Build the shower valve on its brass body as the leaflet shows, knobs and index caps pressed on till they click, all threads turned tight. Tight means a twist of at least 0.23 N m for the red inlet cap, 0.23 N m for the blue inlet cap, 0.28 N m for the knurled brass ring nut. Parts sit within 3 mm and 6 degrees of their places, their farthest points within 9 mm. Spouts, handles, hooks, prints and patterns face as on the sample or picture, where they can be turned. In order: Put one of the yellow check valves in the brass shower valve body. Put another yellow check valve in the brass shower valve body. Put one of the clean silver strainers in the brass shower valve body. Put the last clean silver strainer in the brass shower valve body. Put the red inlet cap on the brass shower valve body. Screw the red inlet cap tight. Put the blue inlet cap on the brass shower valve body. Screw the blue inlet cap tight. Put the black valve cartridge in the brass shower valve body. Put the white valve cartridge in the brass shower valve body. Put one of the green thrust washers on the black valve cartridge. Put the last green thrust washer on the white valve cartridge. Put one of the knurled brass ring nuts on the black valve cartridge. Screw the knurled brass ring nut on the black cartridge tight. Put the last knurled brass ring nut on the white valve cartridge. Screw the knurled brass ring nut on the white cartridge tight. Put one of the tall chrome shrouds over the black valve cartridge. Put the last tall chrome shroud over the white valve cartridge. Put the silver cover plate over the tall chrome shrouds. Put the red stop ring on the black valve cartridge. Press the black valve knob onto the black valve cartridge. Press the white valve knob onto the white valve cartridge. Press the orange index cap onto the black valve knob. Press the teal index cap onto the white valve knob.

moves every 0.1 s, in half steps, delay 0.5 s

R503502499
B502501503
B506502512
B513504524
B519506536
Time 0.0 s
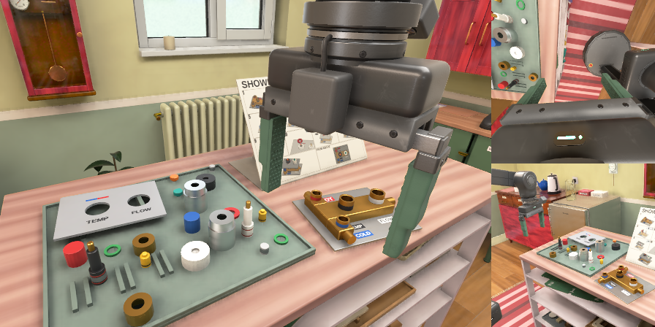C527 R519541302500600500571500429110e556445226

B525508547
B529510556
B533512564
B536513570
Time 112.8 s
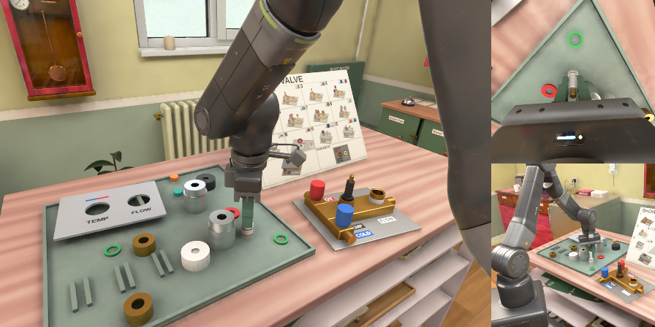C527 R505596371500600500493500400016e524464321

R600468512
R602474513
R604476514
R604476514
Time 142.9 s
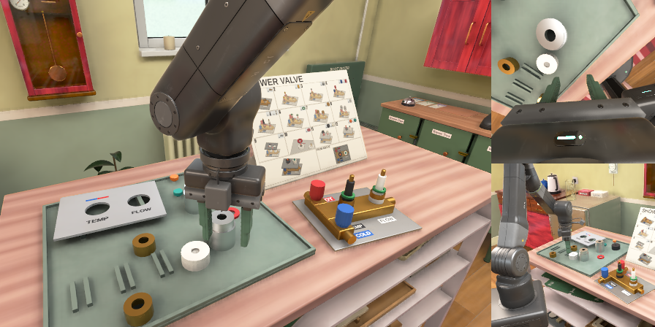C527 R493585342501600500598499481052e527453298

R464528478499472502500
R482524488500482500500
R493514496500490500500
hold
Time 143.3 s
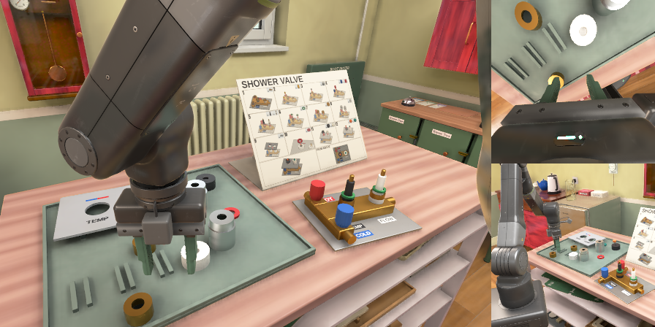C527 R473589329501600500600499509052e515457293

hold
hold
hold
hold
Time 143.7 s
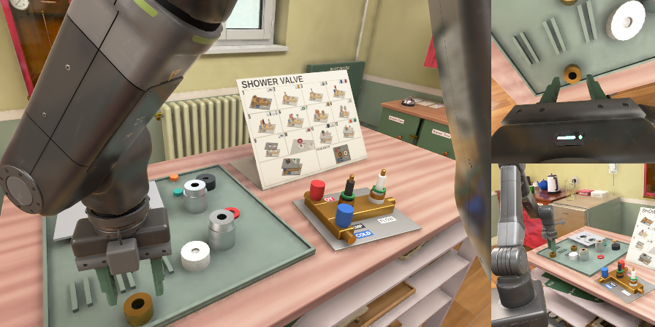C527 R464595324501600500596499529052e507462292

R504502501
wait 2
R502504501
R502522501
R502540501
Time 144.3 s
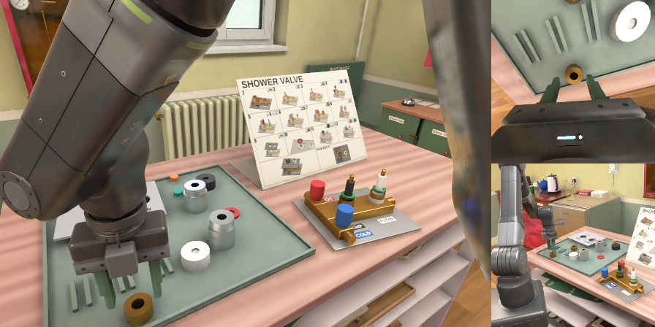C527 R463595324501600500595500531052e507462292

R502538501
R503524499
R503510499
hold
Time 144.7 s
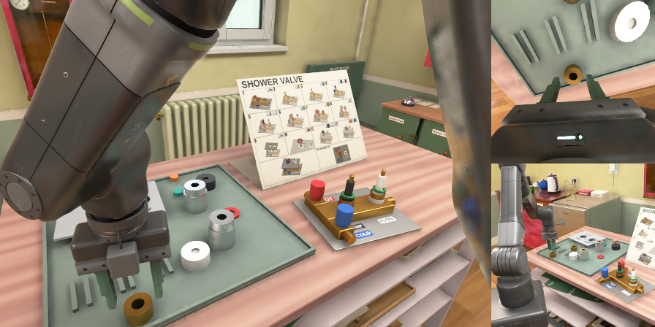C527 R464596324501600500595500531052e507462292

hold
R503500499501500503475
hold
R503502499500500500500
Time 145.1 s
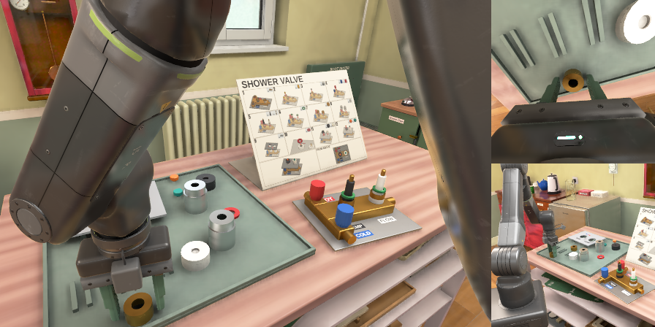C527 R464602324501600500595499531052e502466294

hold
R500502500
hold
hold
hold
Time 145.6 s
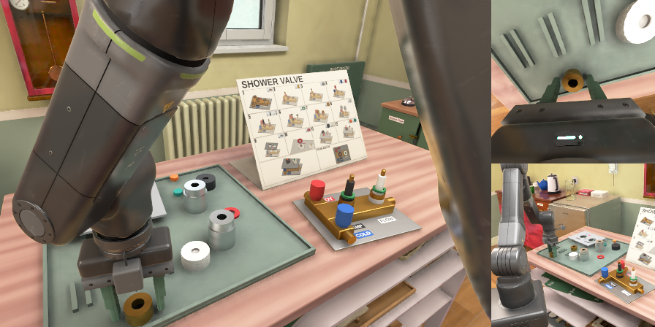C527 R464602324499600500595501531052e502465294

R508482503
R517462511500498500500
R538454526500484500500
R558458539500470500500
R573464549500464500500
R583468553500464500500
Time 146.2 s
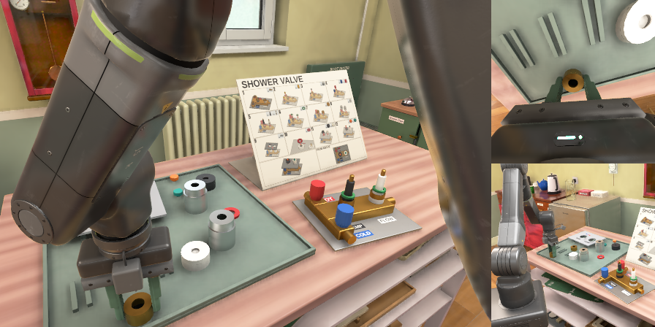C527 R464602324500600500595500531039e502466294

R585472557500462500500
R587474558501462498500
R588476559501462498500
R588476559501462498500
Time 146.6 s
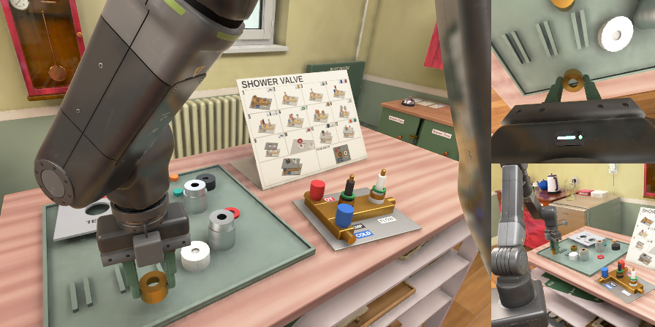C527 R471594329500600500591500542039e511460294

R587476558501462498500
R587476558501462498500
R587474558500462500500
R587474558500462500500
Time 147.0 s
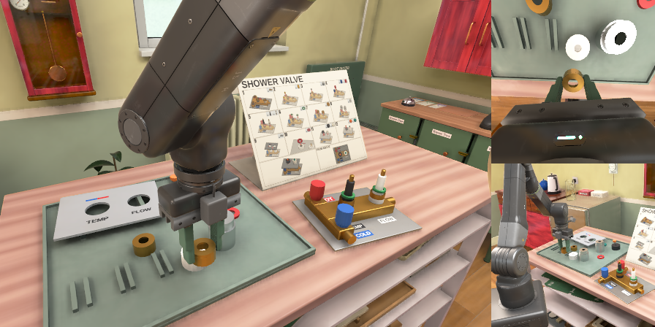C527 R486588339499600499578501562039e524455299

R587476558503464499500
R585476559503464499500
R587474558501462498500
R588474559501462498500
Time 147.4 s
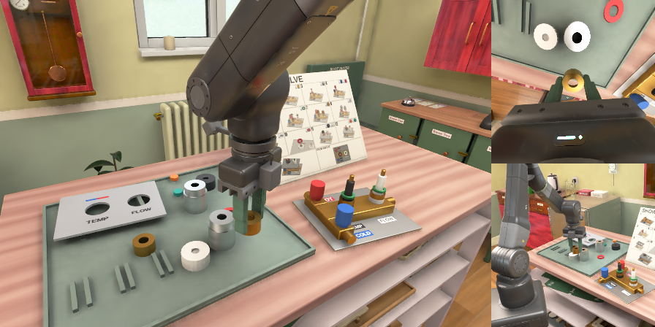C527 R505583352500600499558500582039e535452302

R588476559501462498500
R585478559500462500500
R585482559500462500500
R585488557501462498500
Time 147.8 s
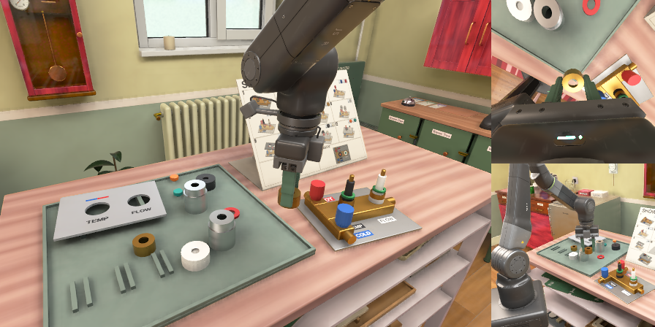C527 R525576366499600500530500595039e544451305

R573502549501462498500
R555518537501464498500
R532526521501470498500
R513528506501478498500
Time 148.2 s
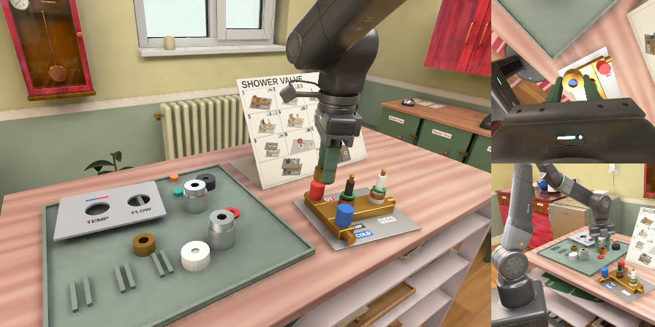C527 R544571378499600499502501600039e551451310

R503518499
hold
hold
hold
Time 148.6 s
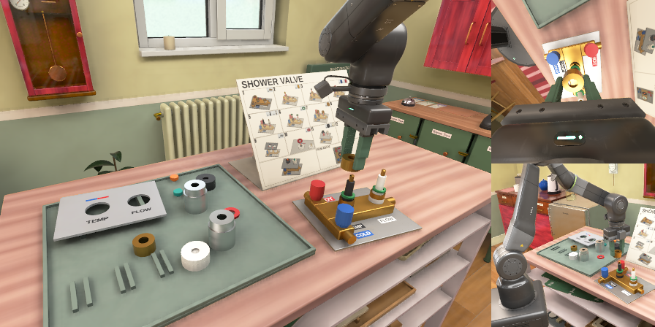C527 R559571389500600499475501597039e556454318

hold
R499500497
R498500496
hold
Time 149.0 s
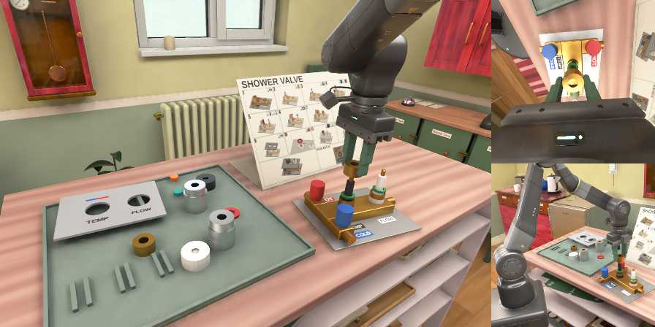C527 R561575390501600500466500594039e556455321

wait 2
R502520497
R502540497
R501552498
R500552500
R499548497
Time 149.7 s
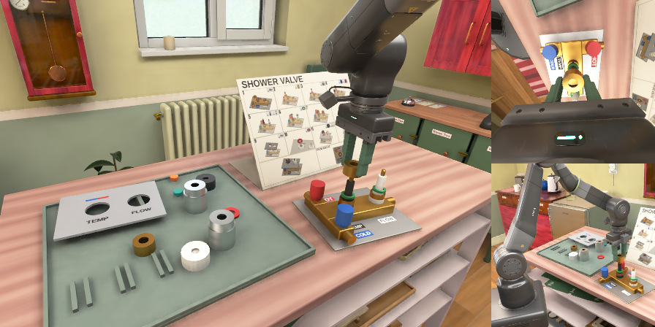C527 R560575390501600500466500594039e556455321

R499542497
R499530497
R501518498
R501508498
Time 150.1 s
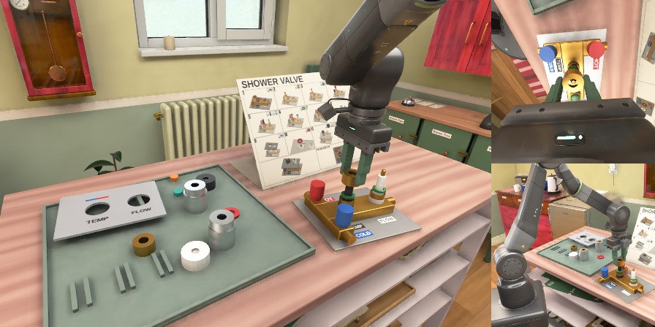C527 R561580390501600500466501594039e555458325

R501506498
hold
hold
R501506498501542503500
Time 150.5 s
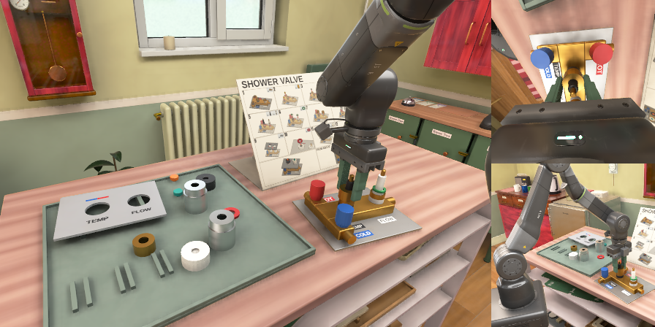C527 R560590390501600500466501594039e554461331

R501506498501586503500
R501506498502604501500
R501506498502606501500
R501506498502606501500
R501506498502606501500
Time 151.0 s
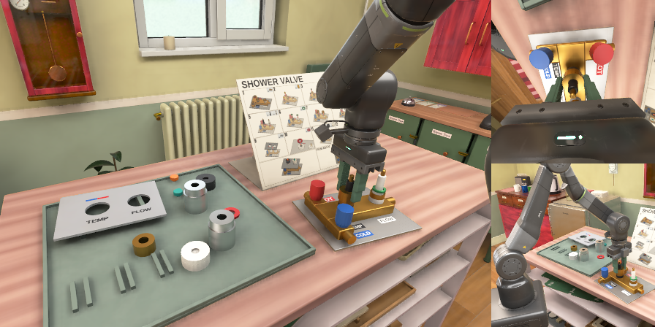C527 R561591390501600500466500594039e554461331

R501506498502608501500
R501506498502608501500
R501506498500606500500
R501506498500606500500
